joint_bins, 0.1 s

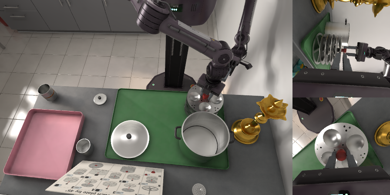R joints 102 -18 -119 75 -61 19 -142, 409 144 159, 0 0 -100, 53 85 0, 30. L joints -64 29 5 112 -2 45 105, 285 251 131, 90 -44 0, 0 0 100, 8. Torso joints 819. Base. Camera 890 -46 996, -47 -11 -88, -10 99 -7

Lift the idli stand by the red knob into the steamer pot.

122 131 135 127 121 120 165 0 128 128 128 128 128 128 128 21 128 128 128 128
